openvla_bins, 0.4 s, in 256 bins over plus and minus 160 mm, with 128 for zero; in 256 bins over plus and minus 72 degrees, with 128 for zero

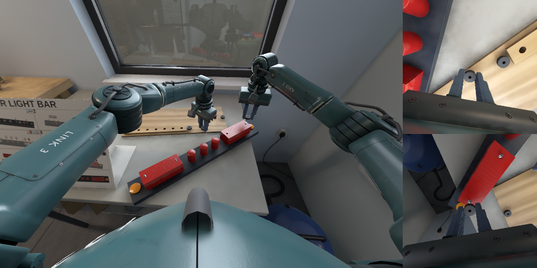R 203 -78 583, 0 69 72, -98 -14 14, 23. L 9 -33 642, 0 69 72, -69 -52 50, 23. Base. Head -1 46. Camera 474, 0 -70 -72

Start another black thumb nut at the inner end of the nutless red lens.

128 134 134 128 94 93 38 112 127 82 129 91 89 39 128 128 128 128 128
